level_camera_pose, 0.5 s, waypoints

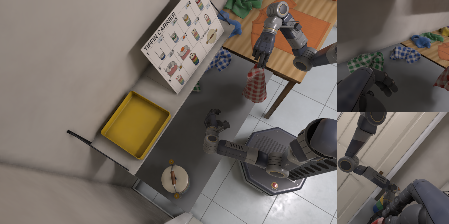R 285 1040 584, -19 87 -45, -34 -49 -80, 0, tips 14 40 125, 25 47 125, 7 52 126, -10 43 56, -22 42 51. L 116 1292 427, 57 74 34, 51 0 -86, 44, tips 15 -17 124, 24 -77 125, 6 -77 125, -10 -40 66, -22 -39 60. Base. Camera 1484, -12 93 34, 99 13 0
R571760396481587455466451420000t500500500i500500500m500500500r500500500l500500500 L529823357557574534551500414044t500500500i500500500m500500500r500500500l500500500 B500500500

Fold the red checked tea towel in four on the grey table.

R567756401482585451472448420000t504525489i496491496m498488494 L532820358561571536551500414045r500500499l500500499
